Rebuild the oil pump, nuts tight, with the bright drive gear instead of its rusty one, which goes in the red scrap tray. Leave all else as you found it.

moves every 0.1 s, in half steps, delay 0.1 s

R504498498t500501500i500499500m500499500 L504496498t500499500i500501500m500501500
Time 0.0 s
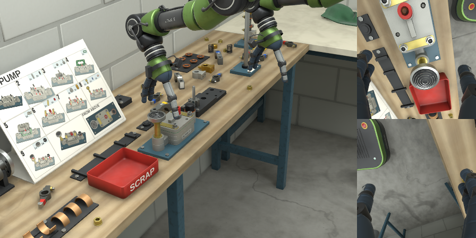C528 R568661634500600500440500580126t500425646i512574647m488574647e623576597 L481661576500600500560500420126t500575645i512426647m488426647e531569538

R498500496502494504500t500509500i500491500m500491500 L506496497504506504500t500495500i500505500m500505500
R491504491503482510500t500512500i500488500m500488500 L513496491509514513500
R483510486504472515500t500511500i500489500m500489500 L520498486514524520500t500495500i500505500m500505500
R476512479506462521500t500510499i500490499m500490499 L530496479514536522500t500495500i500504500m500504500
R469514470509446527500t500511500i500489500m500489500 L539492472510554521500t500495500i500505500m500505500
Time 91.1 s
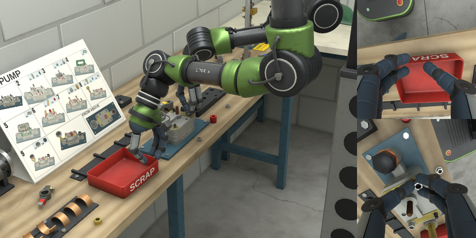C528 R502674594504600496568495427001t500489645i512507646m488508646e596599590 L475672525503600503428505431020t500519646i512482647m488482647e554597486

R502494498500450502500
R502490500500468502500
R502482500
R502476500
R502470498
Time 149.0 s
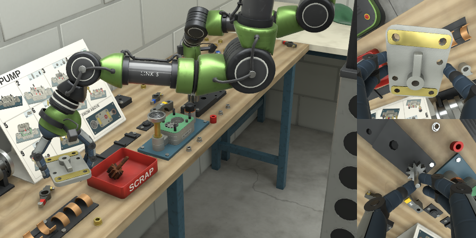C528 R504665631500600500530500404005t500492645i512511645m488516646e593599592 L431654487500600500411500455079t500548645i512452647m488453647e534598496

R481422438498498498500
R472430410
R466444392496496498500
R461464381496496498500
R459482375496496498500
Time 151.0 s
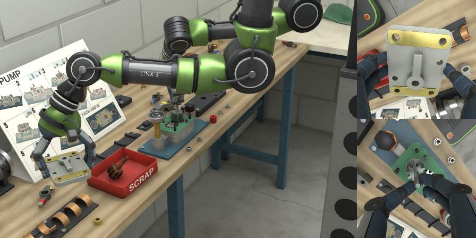C528 R491664592503600497534496406005t500492645i512511645m488516646e581597588 L431654487500600500411500455079t500548645i512452647m488453647e534598496

R502518502
R502522500
R502526500
R504528500
R504526500
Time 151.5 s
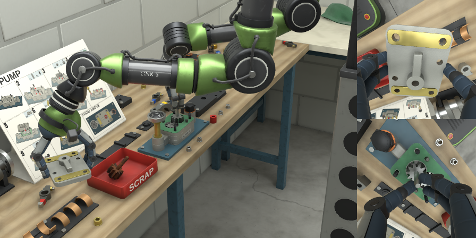C528 R491669592504600497534496406005t500492645i512511645m488516646e579597588 L431654487500600500411500455079t500548645i512452647m488453647e534598496

R504518500
hold
hold
hold
hold
Rt500499501i500494498
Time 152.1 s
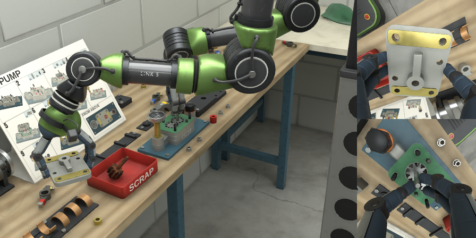C528 R491672592504600497534496406005t500492645i512511645m488516646e579597588 L431654487500600500411500455079t500548645i512452647m488453647e534598496

Rt500499500i500498499
Ri500501500m500501500
Rt500499499i500503500m500503500
Rt500498499i500504500m500504500
Rt500496500i500504500m500505500
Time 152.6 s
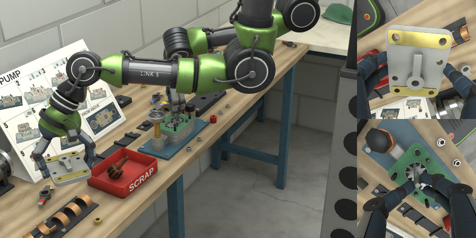C528 R491671592504600497534496406009t500490645i512513646m488518646e579597588 L431654487500600500411500455079t500548645i512452647m488453647e534598496

Rt500490500i500506500m500505500
Rt500491501i500504501m500502500
Ri500503501m500499501
Rm500498500
Ri500501500m500498500
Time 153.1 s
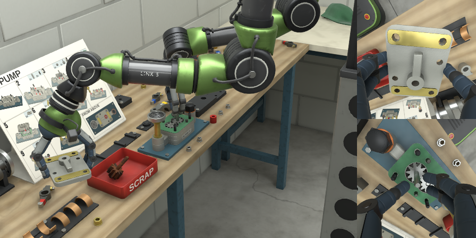C528 R491671592504600497534496406023t500480645i512519646m488522647e579597588 L431654487500600500411500455079t500548645i512452647m488453647e534598496

Rt500499500
R502496502
R502486502
R502474500
R504466500500494502500
R504462498502488504500
R506466499504478504500
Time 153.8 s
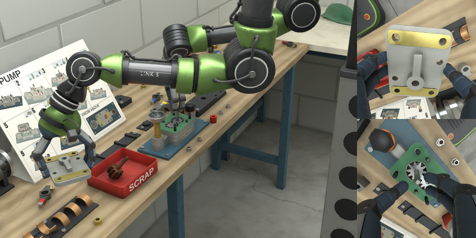C528 R491668592503600497535496406024t500479645i512520646m488520647e580597588 L431654487500600500411500455079t500548645i512452647m488453647e534598496

R506470497505470507500
R504478496505474507500
hold
hold
hold
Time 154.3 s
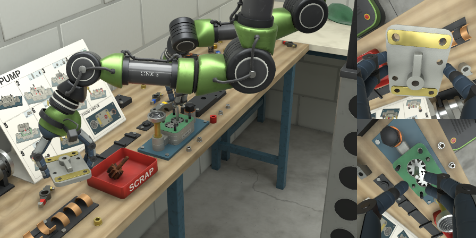C528 R491663591500600500548500412024t500479645i512520646m488520647e585598589 L431654487500600500411500455079t500548645i512452647m488453647e534598496

hold
R518494518500502500500 L512490517500504500500
R538490536500504500500t500504499i500498499m500497499 L524484535500510500500
R564500563500508500500t500502500i500498500m500498500 L540476561500518500500
R581518583500512500500t500503499 L550468580500524500500
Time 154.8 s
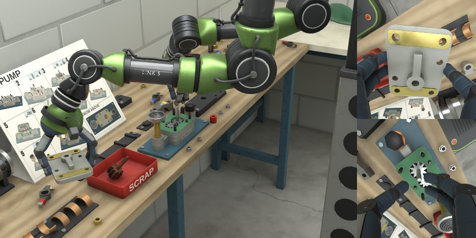C528 R495663595500600500547500412021t500481645i512519646m488519646e589598590 L433652490500600500409500459079t500548645i512452647m488453647e536599496

R594536597500514500500t500505498i500496499m500496499 L558466595500526500500
R598548601500514500500t500501500i500500501m500499500 L561466601500528500500
R600554599500512500500t500498501 L563468603502530500500
R598558599500512500500 L563468603502530500500
R598562597500512500500t500498501 L563470603502530500500
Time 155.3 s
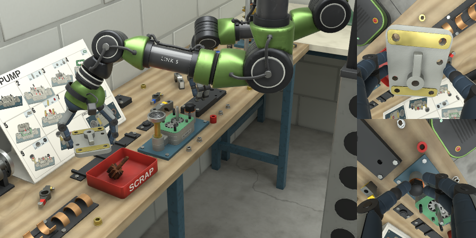C528 R513671615500600499539499408019t500482645i512518647m488517646e604598590 L445647510500600499403499477079t500548645i512452647m488453647e546599495

R598564597502514500500 L563472603502530498500
R596564595502514500500 L563474603500530498500
R592562593502512500500 L563476605500530498500
R580554579502510500500 L565478606500530500500
R562542561502508500500 L563480607502532500500
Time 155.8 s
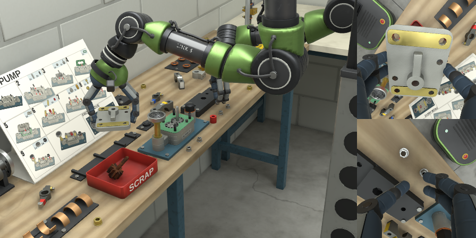C528 R530683633500600499531499405020t500481646i512518647m488517646e610598585 L456642530500600499400500496079t500548645i512452647m488453647e550598491

R540526539 L565484606502532500500
L565486606502532498500
R509504507 L565490606502530498500
L565492606502530498500
L565498606502530500500
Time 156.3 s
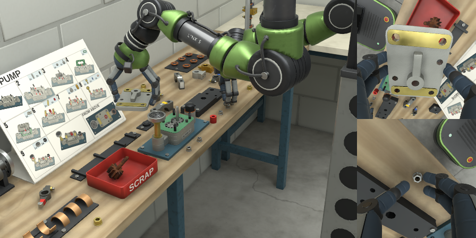C528 R535687638500600500529500404020t500481646i512518647m488517646e611597584 L468640550500600499401500517079t500548645i512452647m488453647e548598489

L565502606502530500500
L565510606500530500500
L565518604500530498500
L561528601502530498500
L560540597502530498500
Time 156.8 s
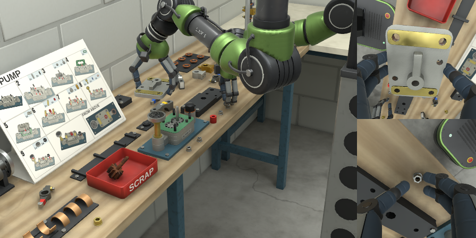C528 R535687638500600500529500404020t500481646i512518647m488517646e611597584 L480643571500600499407500537079t500548645i512452647m488453647e543599493

L554554590502528500500
L550570580502524500500
L539584563502518500500
L529590547500514500500
L519582528
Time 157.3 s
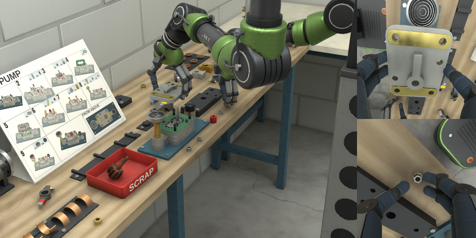C528 R535687638500600500529500404020t500481646i512518647m488517646e611597584 L489657586500600499414500550079t500548645i512452647m488453647e540599498

L512566515
L508542505502502500500
hold
L502506498
hold
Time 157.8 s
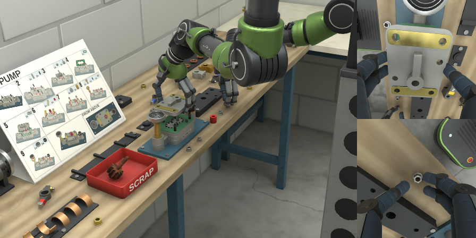C528 R535687638500600500529500404020t500481646i512518647m488517646e611597584 L491666588500600500415500552079t500548645i512452647m488453647e539599500

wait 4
R500498498 L500498498
hold
hold
L498502496
L498508496
L498516496
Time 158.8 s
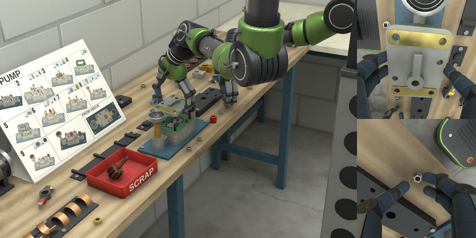C528 R535687638500600500529500404020t500481646i512518647m488517646e611597584 L490666588500600500415500552079t500548645i512452647m488453647e539599500

L500522498
L500528498
L502532500
L502530498
L500524498
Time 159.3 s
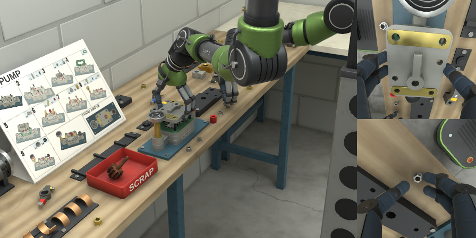C528 R535687638500600500529500404020t500481646i512518647m488517646e611597584 L490672588500600500415500552079t500548645i512452647m488453647e539598501

L500520498
L500518498
L502514498
hold
hold
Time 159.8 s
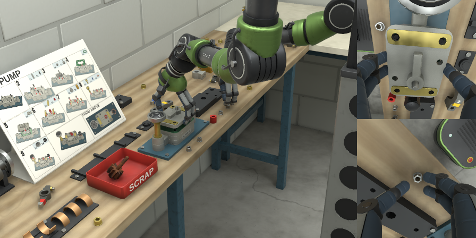C528 R535687638500600500529500404020t500481646i512518647m488517646e611597584 L490676588500600500415500552079t500548645i512452647m488453647e538598502

hold
hold
L500500498
L500506498
L500510498
L500512498
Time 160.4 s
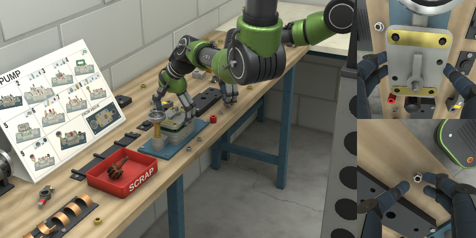C528 R535687638500600500529500404020t500481646i512518647m488517646e611597584 L490677588500600500415500552079t500548645i512452647m488452647e538598502

L500512498
L500514498
hold
hold
hold
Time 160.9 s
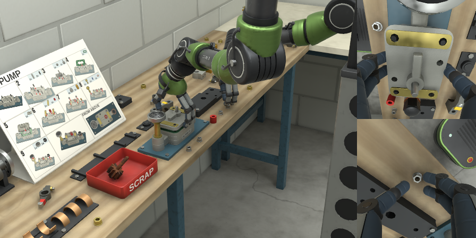C528 R535687638500600500529500404020t500481646i512518647m488517646e610597584 L490678588500600500415500552079t500548645i512452647m488452646e538598503

hold
hold
L502508496
L502506496
L502498496
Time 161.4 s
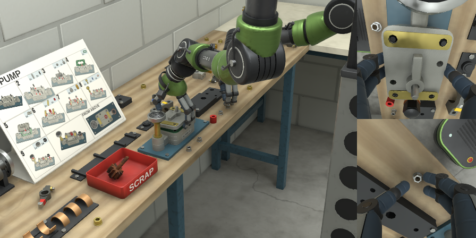C528 R535687638500600500529500404020t500481646i512518647m488517646e610598584 L490679588500600500415500552076t500547645i512453647m488454646e538598503

L500492498
L500490498
L500492498
hold
L502498498
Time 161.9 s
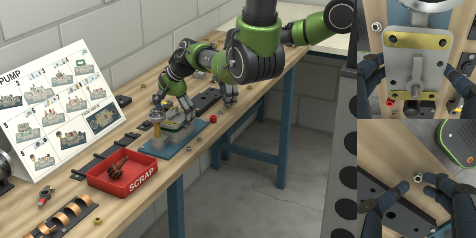C528 R535687638500600500529500404020t500481646i512518647m488517646e611598584 L490679588500600500415500552076t500547645i512454647m488454646e538598503

hold
L500498498
hold
hold
hold
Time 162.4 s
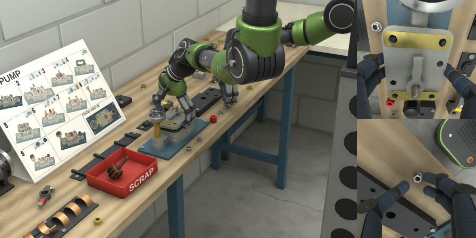C528 R535687638500600500529500404020t500481646i512518647m488517646e611597584 L490679588500600500415500552076t500547645i512454647m488454646e538598503

hold
L500498496
hold
L502498496
hold
hold
L502498498
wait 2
L500496500
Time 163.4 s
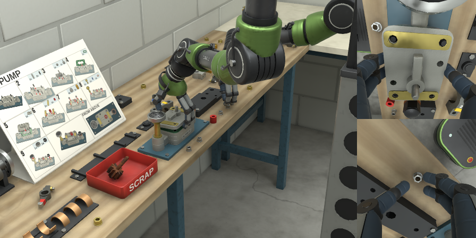C528 R535687638500600500529500404020t500481646i512518647m488517646e611597584 L490679588500600500415500552076t500547645i512454647m488454646e538598503

hold
hold
L498496498
hold
L500498496
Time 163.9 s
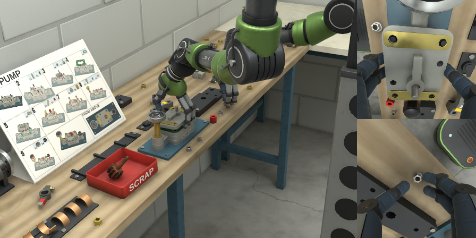C528 R535687638500600500529500404020t500481646i512518647m488517646e611597584 L490679588500600500415500552076t500547645i512454647m488454646e538598503

hold
hold
L502498496
hold
L504498496
L504498498
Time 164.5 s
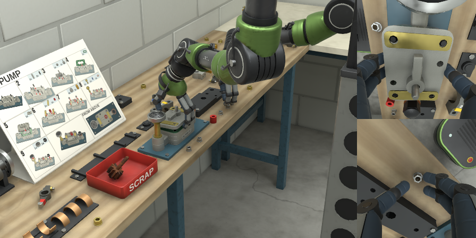C528 R535687638500600500529500404020t500481646i512518647m488517646e611597584 L490679588500600500415500552076t500547645i512454647m488454646e538598503

L502498498
L500498498
L500500498
L500504498
L500508498
L500510498
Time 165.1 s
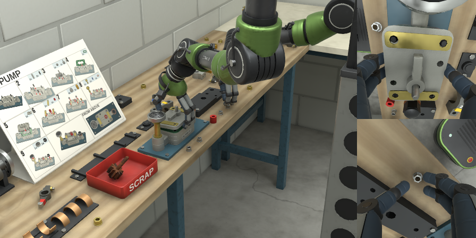C528 R535687638500600500529500404020t500481646i512518647m488517646e611597584 L490679588500600500415500552076t500547645i512454647m488455646e538598503

hold
hold
L500508498500500500500
hold
hold
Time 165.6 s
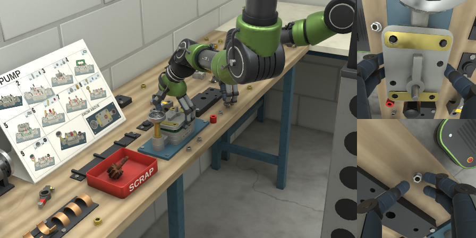C528 R535687638500600500529500404020t500481646i512518647m488517646e610597584 L490679588500600500415500552076t500547645i512453647m488454646e538598503

hold
hold
L500502496499502506500
L500496498499502510500
L500496498499502510500
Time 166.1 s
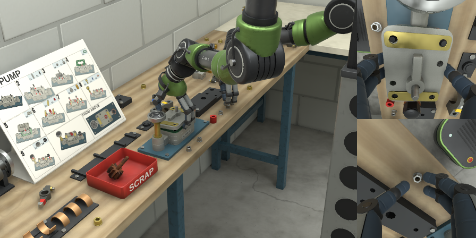C528 R535687638500600500529500404020t500481646i512518647m488517646e610598584 L490679588499600499415499553076t500547645i512453647m488454646e538598503

L500496498
L500498498
L500502498
hold
L498502498
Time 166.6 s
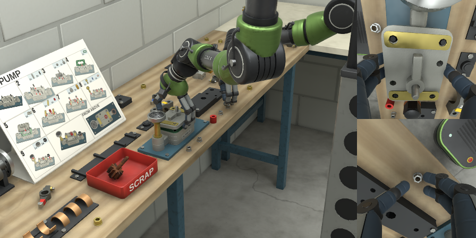C528 R535687638500600500529500404020t500481646i512518647m488517646e610598584 L490679588496600499415497553076t500547645i512453647m488454646e538598503

hold
hold
hold
L498502496
hold
L500502496
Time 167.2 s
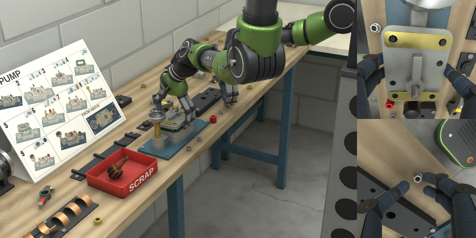C528 R535687638500600500529500404020t500481646i512518647m488517646e610598584 L490679588496600499415498553076t500546645i512453647m488454646e538598503

hold
L502502496
hold
L502502498
hold
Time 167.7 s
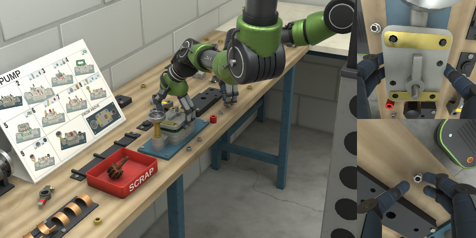C528 R535687638500600500529500404020t500481646i512518647m488517646e610598584 L490679588496600499415498553076t500547645i512453647m488454646e538598503

L500502500
hold
L498502500
L496502498
hold
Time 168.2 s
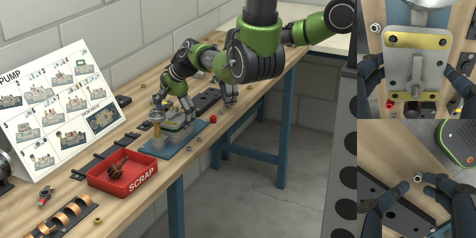C528 R535687638500600500529500404020t500481646i512518647m488517646e610597584 L490679588496600499415498553076t500546645i512453647m488454646e538598503

L496502496
hold
L499502494
L501502494
hold
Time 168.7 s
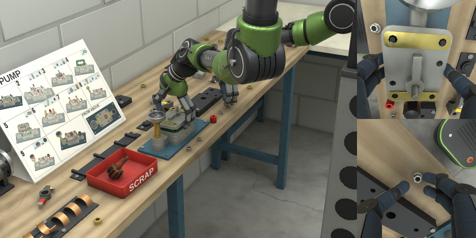C528 R535687638500600500529500404020t500481646i512518647m488517646e610598584 L490679588497600499415498553076t500546645i512453647m488454646e538598503

L502502496
hold
L502502498
hold
L500504498
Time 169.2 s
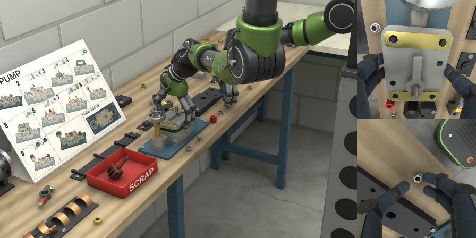C528 R535687638500600500529500404020t500481646i512518647m488517646e610598584 L490679588496600499415497553076t500546645i512453647m488454646e538598503

L498506498
L498510498
L498514496
L500516496
L500516496
hold
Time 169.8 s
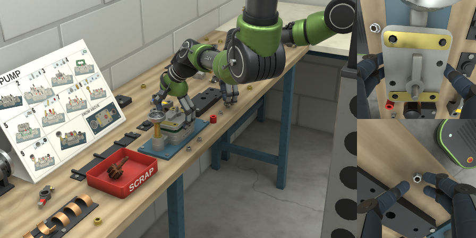C528 R535687638500600500529500404020t500481646i512518647m488517646e610597584 L490679588497600499415498553076t500546645i512453646m488454646e538598503

hold
hold
L498506496501500506500
L498498496
L498496498
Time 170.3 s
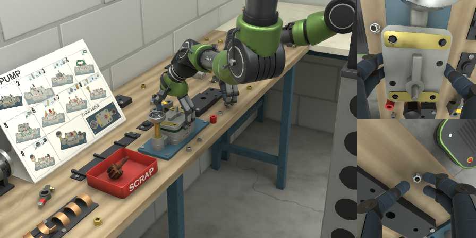C528 R535687638500600500529500404020t500481646i512518647m488517646e610598584 L490679588496600499415497553076t500546645i512453646m488454646e538598503

hold
L498500498
L500502498502502504500
hold
L498502500
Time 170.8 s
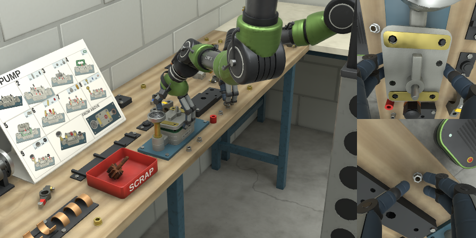C528 R535687638500600500529500404020t500481646i512518647m488517646e610598584 L490679588495600499416496553076t500546645i512452646m488453646e538598503

hold
L496502498
L496502496
hold
L499502494
L501502494
hold
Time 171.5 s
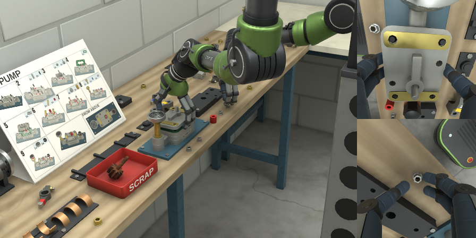C528 R535687638500600500529500404020t500481646i512518647m488517646e610598584 L490679588495600499416496553076t500546645i512452646m488453646e538598503

L502502496
hold
L502504498
L502504500
L500504500
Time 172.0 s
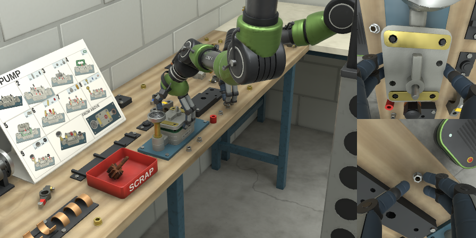C528 R535687638500600500529500404020t500481646i512518647m488517646e610597584 L490679588494600499416496554076t500546645i512452646m488453646e538598503

L498504500
L496502500
hold
L496504498
L496504496
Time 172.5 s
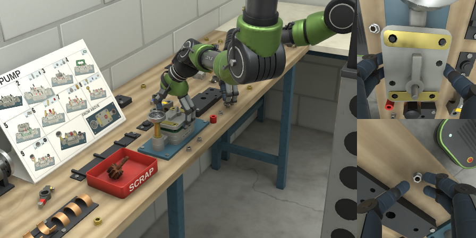C528 R535687638500600500529500404020t500481646i512518647m488517646e610598584 L490679588495600499416496554076t500546645i512452646m488453646e538598503

hold
L499504494
hold
L503504494
hold
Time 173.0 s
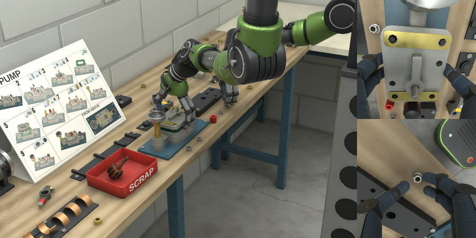C528 R535687638500600500529500404020t500481646i512518647m488517646e610598584 L490679588495600499416496554076t500546645i512452646m488453646e538598503

L504504496
L502504498
hold
L498504498
L498508498
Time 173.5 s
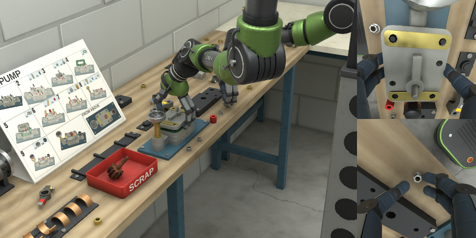C528 R535687638500600500529500404020t500481646i512518647m488517646e610597584 L490679588494600499416496554076t500546645i512452646m488453646e538598503

L498510498
L498514498
L498516498
L498518498
hold
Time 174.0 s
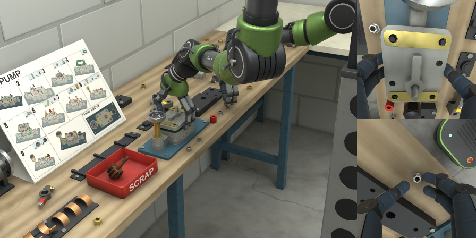C528 R535687638500600500529500404020t500481646i512518647m488517646e610597584 L490679588495600499416496554076t500546645i512452646m488453646e538598503

hold
hold
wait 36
L500508496502498498500
L500504496503498494500
L500500496503496492500
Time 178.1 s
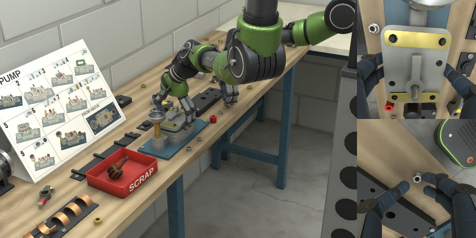C528 R535687638500600500529500404020t500481646i512518647m488517646e610598584 L490680588496600499415497553077t500546645i512451646m488452645e538598503

L500498498503498492500
L502498498501498494500
L502498498
hold
Lm500512500
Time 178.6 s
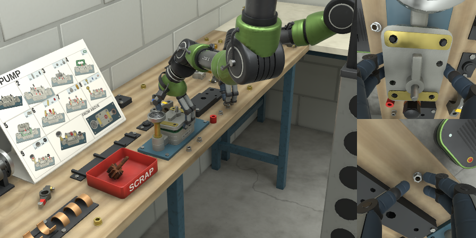C528 R535687638500600500529500404020t500481646i512518647m488517646e610598584 L490679588500600500415500552076t500546645i512453647m488454646e538598503

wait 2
Lt500493500i500505500m500506500
Lt500500499i500500501m500501500
Lt500501500i500498500m500498500
L500500498t500502500i500497500m500497500
L500500498t500503501i500496500m500496500
Lt500507500i500493500m500494500
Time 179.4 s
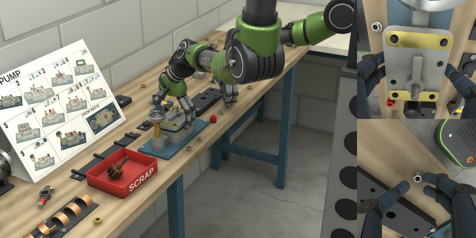C528 R535687638500600500529500404020t500481646i512518647m488517646e611597584 L490679588500600500415500552082t500550645i512450647m488450646e538598503

Lt500506500i500496500
Lt500504500m500497500
Lt500501500
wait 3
L502496498
L502494498
